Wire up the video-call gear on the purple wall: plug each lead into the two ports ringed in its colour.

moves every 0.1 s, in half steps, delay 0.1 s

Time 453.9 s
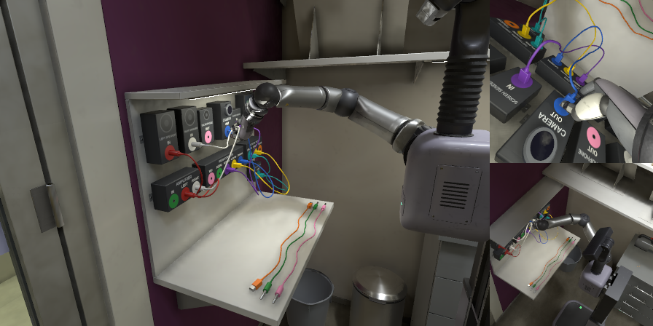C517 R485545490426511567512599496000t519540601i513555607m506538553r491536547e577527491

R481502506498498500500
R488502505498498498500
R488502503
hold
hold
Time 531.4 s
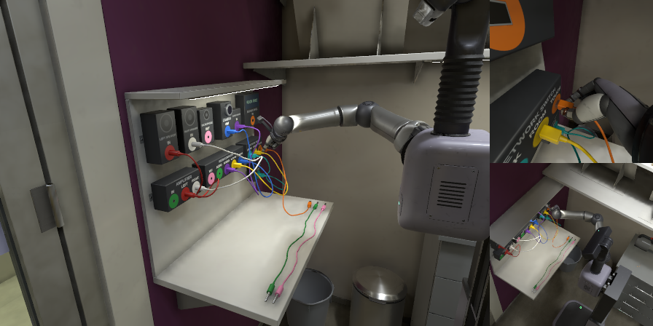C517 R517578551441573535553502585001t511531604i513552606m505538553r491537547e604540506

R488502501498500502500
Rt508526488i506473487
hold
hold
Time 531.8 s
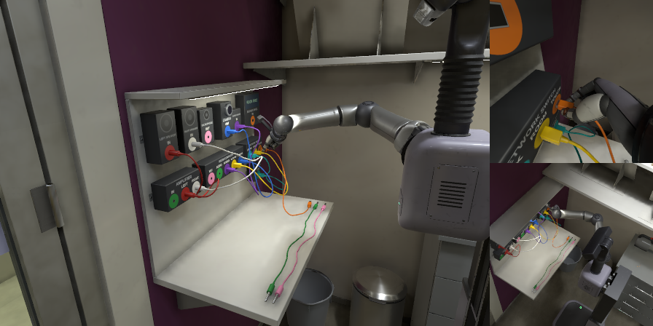C517 R517578551441573534554505584001t510531604i513552606m505538553r491537547e603540506

R492500499
R496500500t506520492i504479492
Rt502507498i501493498
R496500502t500499500i500501500
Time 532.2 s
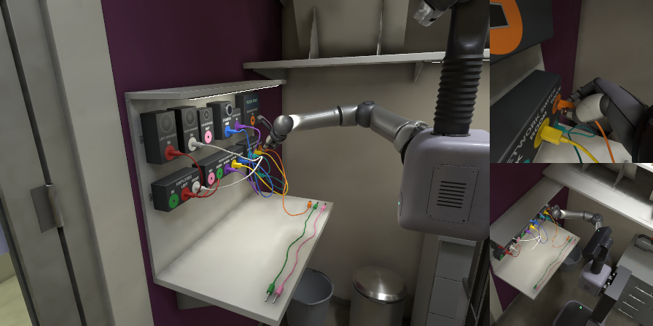C517 R517578551441573534554504584002t511531604i513552606m505538553r491537547e603540506

Rt500498500i500502500
Rt500497500i500503500
Rt500496500i500503500
Rt501488500i500508500m500499504r500499503
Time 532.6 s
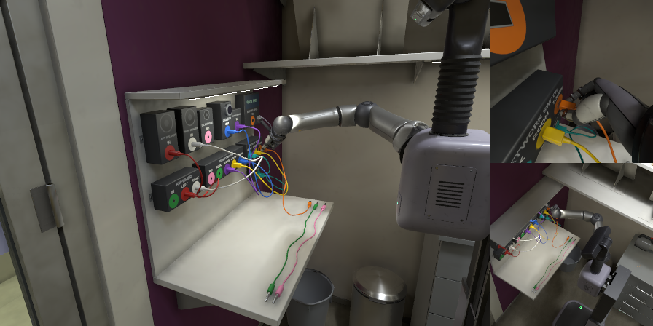C517 R516579551440573534553504584006t510528604i513555606m505538553r491537547e604540506

Rt502490500i500505500m500500505r501498505
Rt502493500i500503499m500500505r501498505
Rm500500505r500498505
Rm500500504r500499504
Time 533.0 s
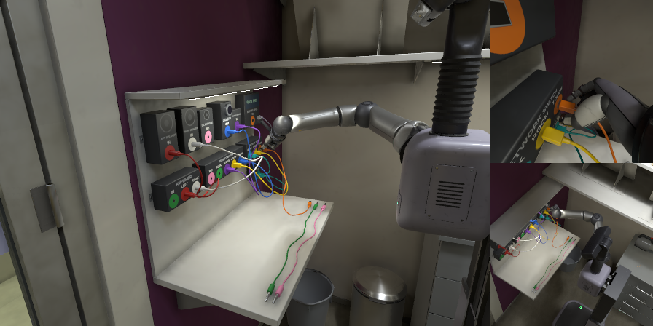C517 R516579551440573534553504584019t512518605i513561605m505537558r492534552e604540506

Rm500499504
R502498496502500498500m500500502
R513498493502496498500
R523498488504494498500
R533498485504490498500
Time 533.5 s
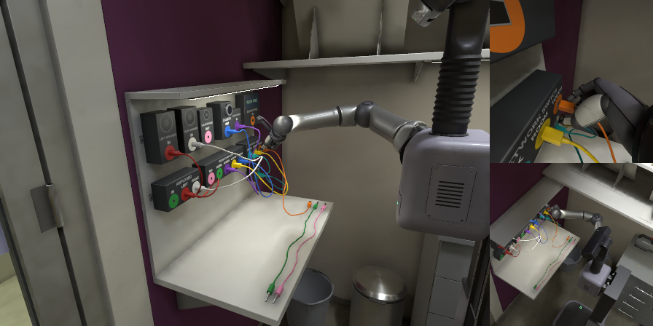C517 R516579551441573534553504585019t512518605i513561605m505537562r492534555e604540506

R538498483506490497500
hold
R517500491
hold
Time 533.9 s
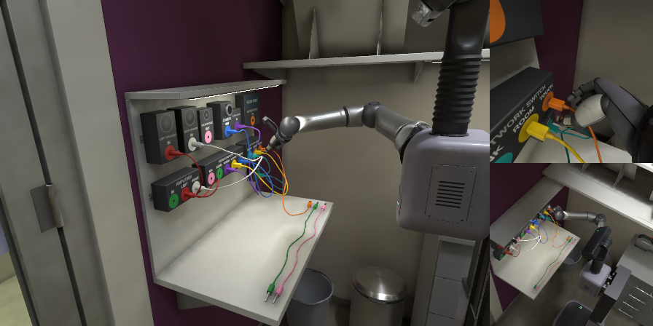C517 R521579549440573533549501587019t512518605i513561605m505537562r492534555e610540507

R502500496
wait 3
R500496498
Rt500505500i500497500
Ri500496500
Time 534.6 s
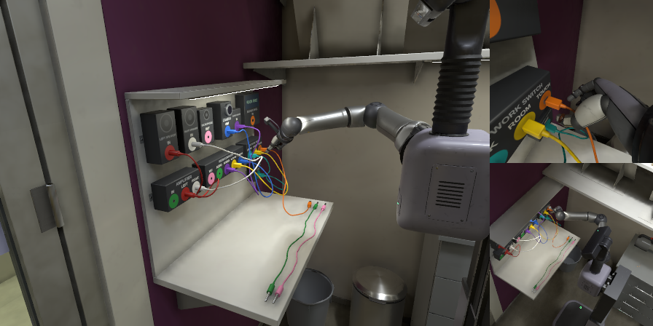C517 R522579549440573533549500587019t512518605i513561605m505537562r492534555e611541507

Rt500505500
Rt500505500i500496500
Rt500504500i500496500
Rt500504500i500496500
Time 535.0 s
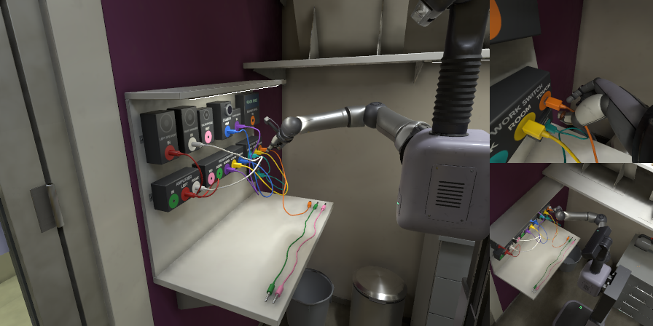C517 R522579549440573533549500587011t512523605i513557605m506537562r492534555e611541507

Rt500505500i500496500
Rt500505500i500496500
Rt500505500i500496500
Rt500505500i500496500
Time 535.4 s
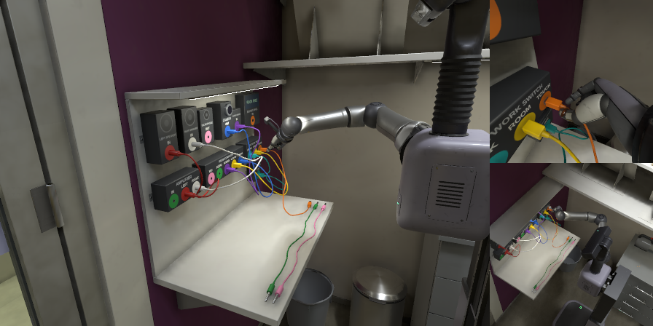C517 R522579549440573533549500587004t513529605i513552605m506537562r492534555e611541507

Ri501496500
Rt500499500i501495500
Ri501495500
Rt500506498i500496498
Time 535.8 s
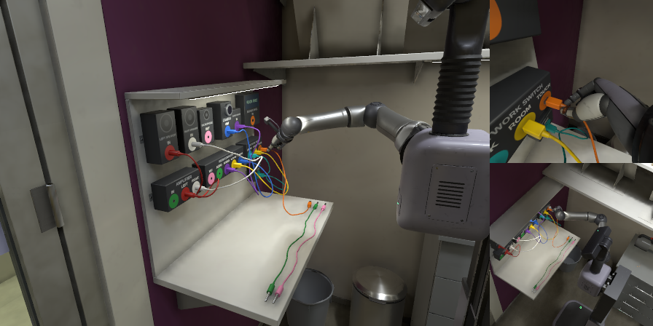C517 R522579549440573533549500587000t513532605i514548606m506537562r492534555e611541507

Rt501514496i501490496m500500498r500500498
Rt502520493i503485493m500500497
Rt502519493r500500497
R498498500m500500497
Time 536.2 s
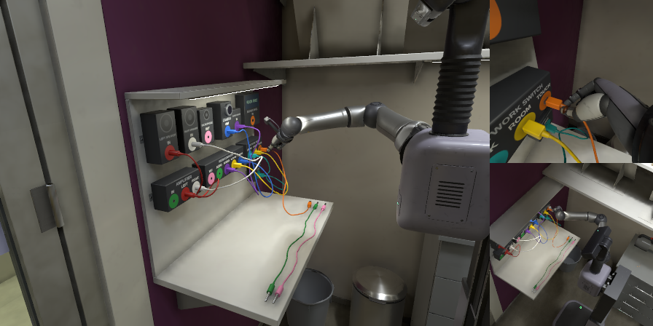C517 R522579549440573533549500587000t513533604i515547605m506537560r492534554e611541507

R492498501r500500498
Rm500500497r500500498
Rr500500498
hold
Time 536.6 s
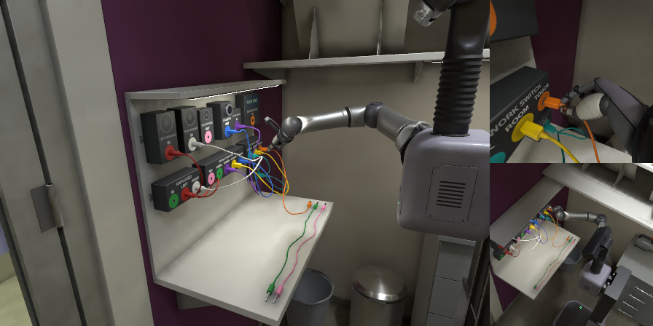C517 R523579549441573533549500587000t514534605i522546606m506537557r492534551e611540507

Rm500500498r500500498
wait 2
R482498502t501521490i495483491m500501498r500501499
R472498504t501522490i495482491r500501499
R465500507i497481490
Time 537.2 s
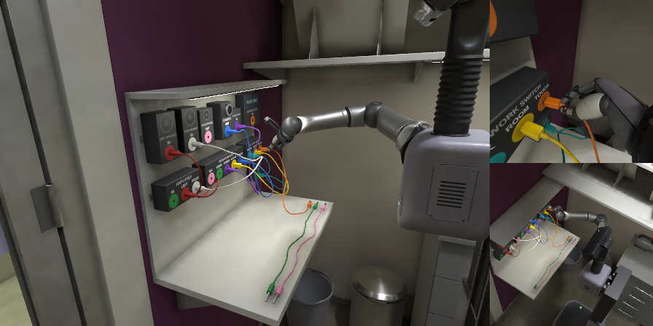C517 R522578549440573534549500587000t513534604i520546606m506537554r492534549e611540507

R463504507r500501499
R465504507i503480490
Rr500501499
hold
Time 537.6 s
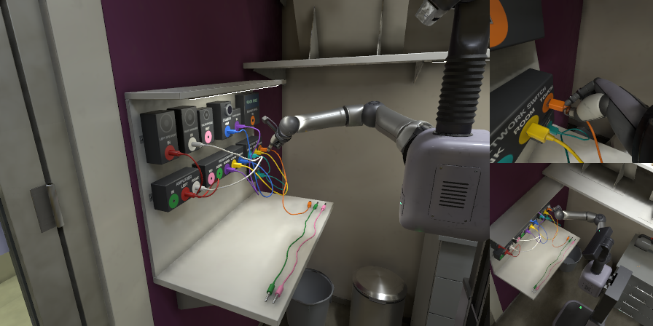C517 R521578550441573534550500587000t506536603i513547605m506538553r492535547e607540507

hold
hold
hold
hold
R472508504
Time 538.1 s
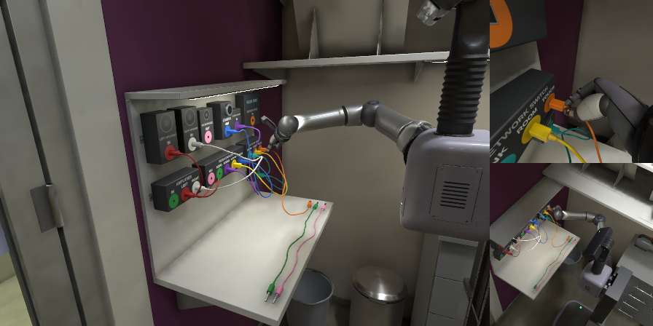C517 R520578550441573534550500587000t506535603i513547605m506538553r492536547e606540507

R470508503
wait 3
R467510505
R465510505
hold
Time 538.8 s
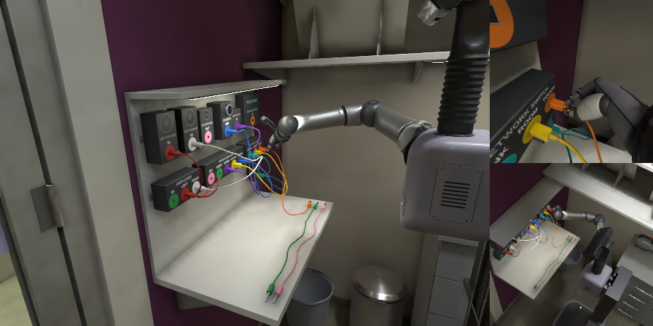C517 R520578550441573535550500586000t506535603i513548605m506538553r492536547e606540507

hold
hold
R484508503
R500508498t508519492
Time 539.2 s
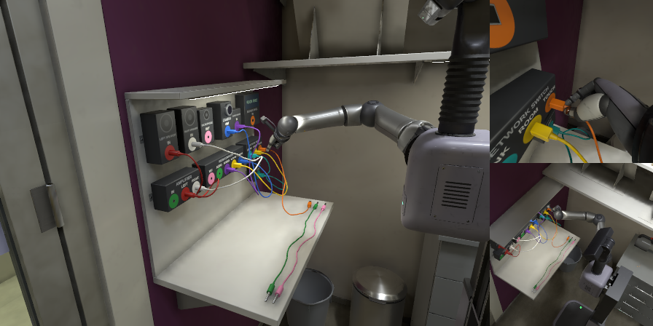C517 R520578550441573535551500586000t506536603i513548605m506538553r492536547e605539507

R504508498t508512495i503485494m500500502r500500502
Rt507499499i501497498m500499503r500498505
Rt505489501i499506500m500499508r500498507
R496504498t504488501i498508500m500500505r500499505
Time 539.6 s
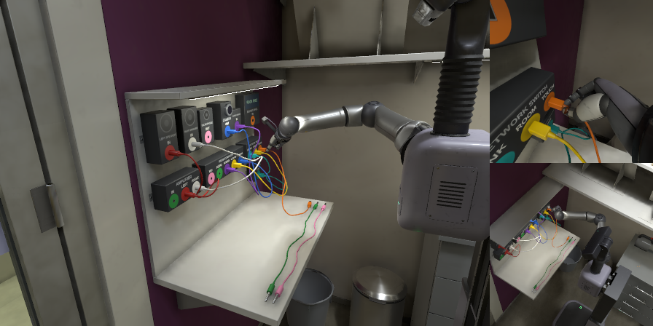C517 R520578549440573534549500587000t510534603i514548605m506537555r492535550e609540507

Rt502488501i498509501m500500502r500500504
Rt501495500i499506500m500500502
Rt500499500i500501500
R504496496
